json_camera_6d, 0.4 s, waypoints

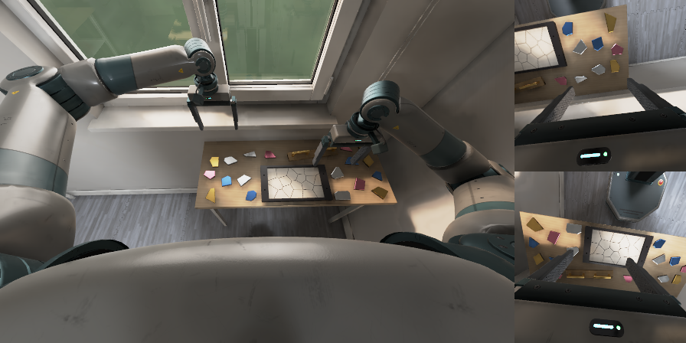R 279 -37 620, 0 47 88, -100 2 -1, 128. L -154 -183 687, 0 47 88, -100 2 -1, 128. Base. Camera 802, 0 -47 -88
{"right": {"position": [0.279, -0.037, 0.620], "rotation": [0.024, 0.883, -0.469, -1.000, 0.022, -0.011], "gripper": 0.128}, "left": {"position": [-0.154, -0.183, 0.687], "rotation": [0.024, 0.883, -0.469, -1.000, 0.021, -0.011], "gripper": 0.128}, "base": [0.000, 0.000, 0.000]}

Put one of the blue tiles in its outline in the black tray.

{"right": {"position": [0.285, -0.036, 0.622], "rotation": [0.025, 0.883, -0.469, -1.000, 0.018, -0.018], "gripper": 0.128}, "left": {"position": [-0.148, -0.183, 0.687], "rotation": [0.024, 0.883, -0.470, -1.000, 0.018, -0.018], "gripper": 0.128}, "base": [0.000, 0.000, 0.000]}
